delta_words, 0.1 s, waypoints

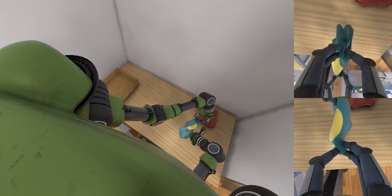R 335 780 96, 21 92 32, 83 0 -56, 0, tips 0 -11 143, 12 5 146, -12 2 146. L 405 780 201, -12 98 -17, 83 0 -56, 0, tips 0 9 144, 12 -7 146, -12 -8 146. Base. Camera 1022, 0 89 45, 100 0 0

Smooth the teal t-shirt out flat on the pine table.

R right 3 down 27 near 2 tipaway 2 tipright 1t500520490i500482491m500483491 L right 3 down 27 near 2 tipaway 0t500481490i500516492m500516492 B501500500
